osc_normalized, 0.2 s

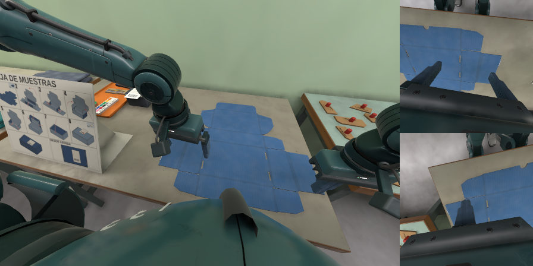R 299 -246 107, 0 0 -100, -2 100 0, 0. L 326 102 141, 12 -11 -99, 15 98 -9, 110. Base. Head 12 46. Camera 108 17 442, 68 14 -72, 21 -98 0

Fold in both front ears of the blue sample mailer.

[0.000, 0.000, 0.000, 0.000, 0.000, 0.000, 1.00, -0.111, 0.085, -0.008, 0.076, 0.105, 0.140, -1.00, 0.000, 0.000, 0.000, 0.000, 0.000]
